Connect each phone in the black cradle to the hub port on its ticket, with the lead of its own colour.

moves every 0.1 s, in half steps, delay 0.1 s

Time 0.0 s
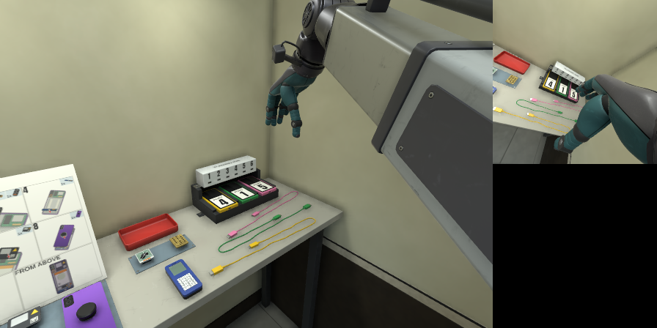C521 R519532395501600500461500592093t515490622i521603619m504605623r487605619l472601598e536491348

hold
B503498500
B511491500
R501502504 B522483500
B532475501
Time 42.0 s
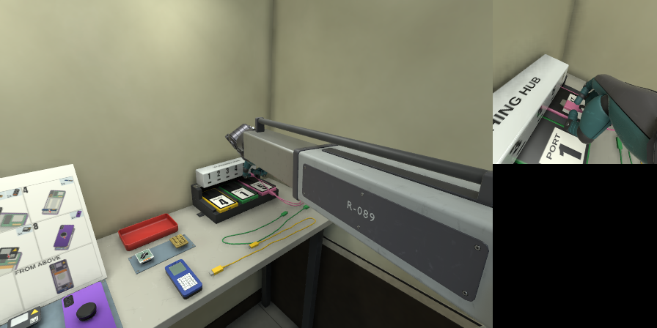C521 R502600478476595522579506561000t518534604i519561605m507533575r492529568l483530561e504551424

R492498512
R494500508
R495500507
hold
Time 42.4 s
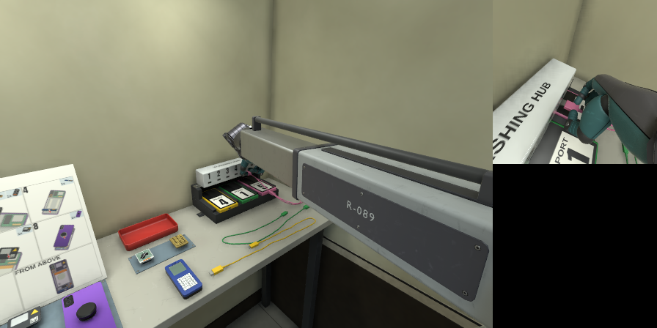C521 R501600480476595522579506561000t518534604i519561605m507533576r492530569l483530561e503550426

hold
Ri500494497r500500498
Rt500502499i500495498m500500499l501501500
Rt500503498i501494497
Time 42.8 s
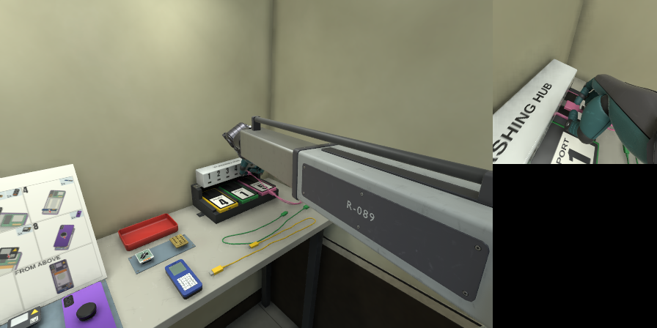C521 R501600480476595522579506562000t518534604i518561605m507533576r492530569l483531561e502550426

Rt500505497i501492496m500500498r500500496l501500499
R499502501499502501500m500499497l500500498
R499502501498502504500m500499496r500500496l500500498
R499500501498502504500t501506497r500499496l500500498
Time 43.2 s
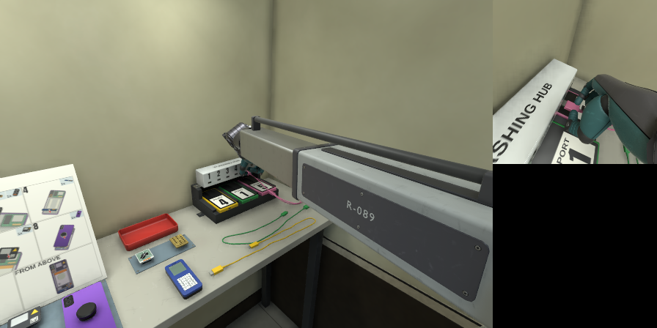C521 R500600480475594522579507561000t518534604i519560604m507533573r492530566l483531559e503550427

R500500503497502503500t501508496i502490495
R500500503499504501500t501509495i502489494m500500499
R498502504499504501500t501511494i502488493m500500499
R497502503t502512493i503487492
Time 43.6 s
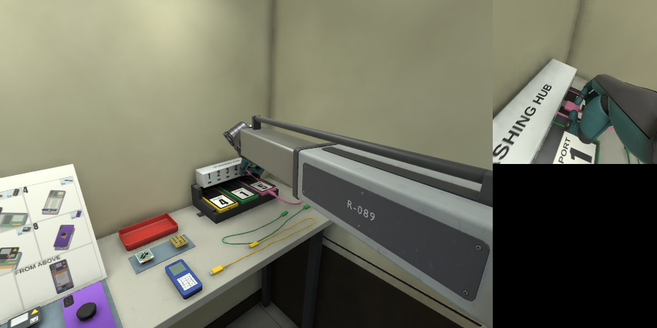C521 R500600481474594521580509559000t517534604i519560604m507532571r492529564l483531557e502550427

R497500503499502501500t502513492i503486491
R497500503499504501500
R497502506499504501500
R495502507500504500500
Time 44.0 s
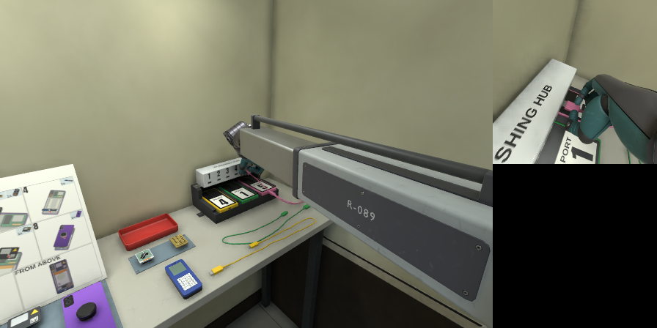C521 R500600481473594521582511556000t517535604i519559604m507532570r492529564l483531557e502550428

hold
hold
hold
R497502503499500501500t504518489i503483488
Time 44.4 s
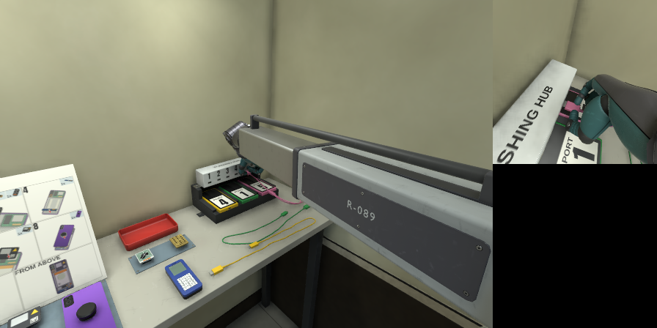C521 R500600481473594522582510556000t517535604i519559604m507532570r492529564l483531557e501550428

R496502504497502503500t504519488i504482487
hold
R497502506497502503500i504482487
hold
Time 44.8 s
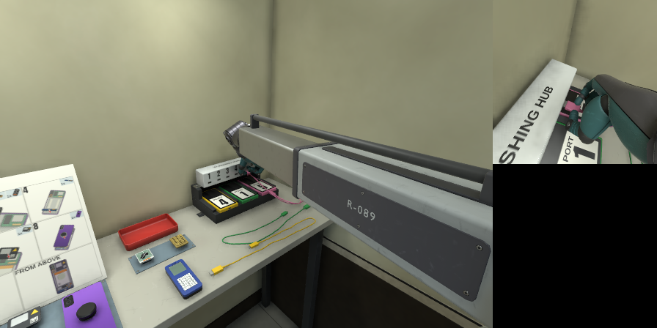C521 R499600481472594521583513554000t517535604i519559604m507532570r492529564l483531557e502549429

R497502506497502503500
R497502506497502503500
R495502507497502503500
hold
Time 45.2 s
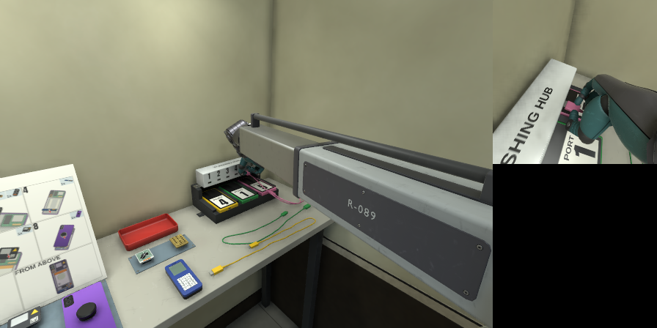C521 R499600481471593520583515553000t517535604i519559604m507532570r492529564l483531557e502549430

R494502508499502501500
R492502510
R492502510497502500500
R495504510499500499500
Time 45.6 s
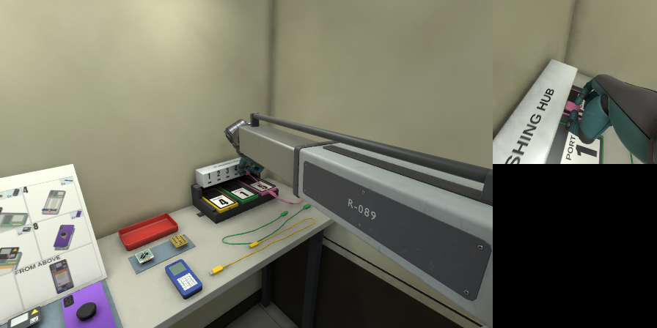C521 R499600482470593519584516552000t517535604i519559604m507532570r492529564l483531557e501549431

R497502508500498500500
R497502508500496500500
R497502508500496500500
R497504508500494500500
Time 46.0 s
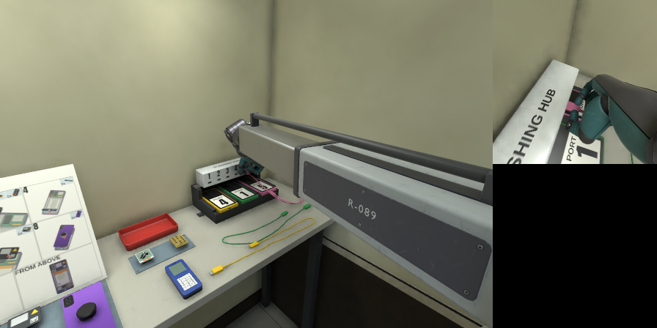C521 R499600482470593519583516554000t516535604i519559604m507532570r492529564l483531557e502549431

Rt505519487i504482488
hold
R494502508
hold
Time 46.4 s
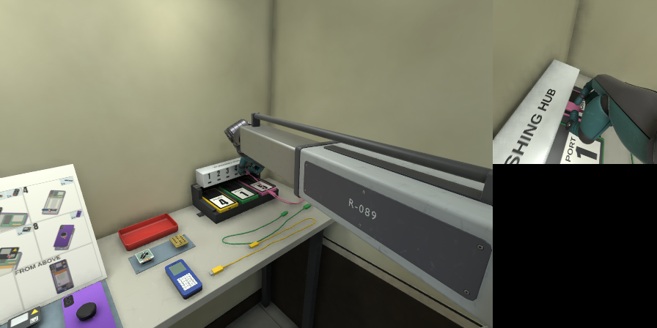C521 R499600482469593519582516555000t516535604i519559604m507532570r492529564l483531557e502549431

hold
hold
R497502506499498499500t503510494i502490494
R498502504t500499500i500499500r500500499
R500502503i500501500r500500501
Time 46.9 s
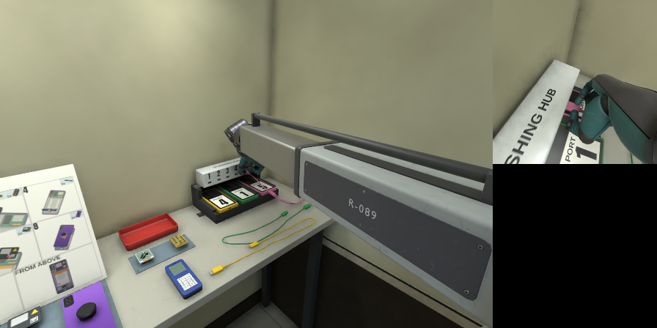C521 R499600482470594518582516556000t516535604i519560604m507532570r492529564l483531557e502549431

R501500501r499500500
Rt500499500i500501500r500500499
Rt500498500r500500499
Rt500494500i499504501m500500501r500500501l500500501
Rt501493501i499506501m500501508r500500505l500500502
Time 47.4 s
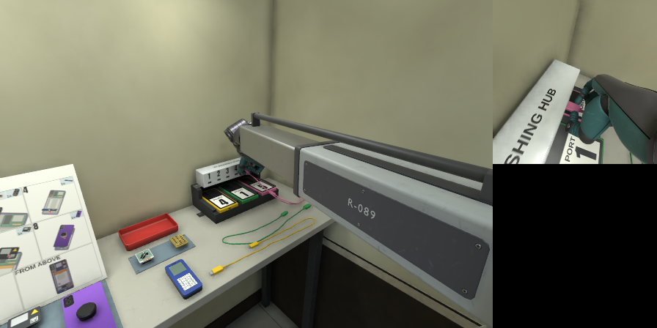C521 R499600482470594518582516556000t516532605i518562604m507532570r492529564l483531557e502549431

R500500500t501496500m499502509r499501509l500501509
Rt502500499i500502500m499503510r499501508l500500506
Rm500501504r499502508l500501507
Rm500501503r500501503l499502504
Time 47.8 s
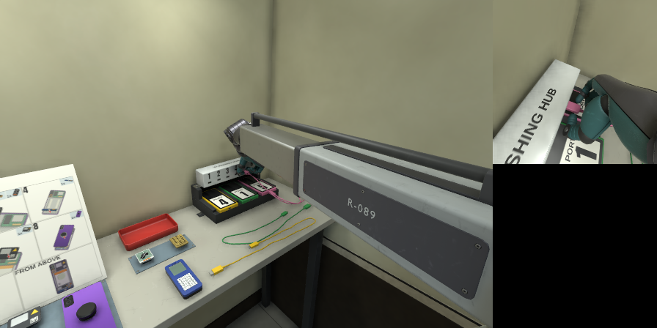C521 R499600482470594518582516556008t517528604i518568605m506534581r492530574l482531564e502549431

R503490497m500502506r500501504l500502506
R509472492t500504499i500496499m500501505r500500501l500501504
R520460474499504501500t500501500i500499500m500502505r500501502l500500503
R533460454499508501500t500502500i500497499m500501501l500500501
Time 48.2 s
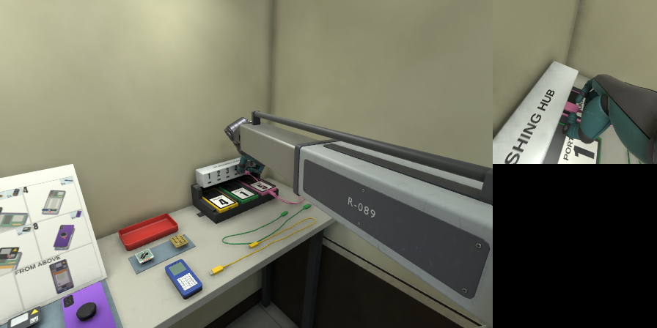C521 R501595480470594518582516555005t518530603i518565605m507536586r492531578l482532569e504544429

R537476445499516499500t500500501i500501500m499501501l500500501
R529496449497528497500i500500501
R518510457494536497500i500501500
R512518462494538497500
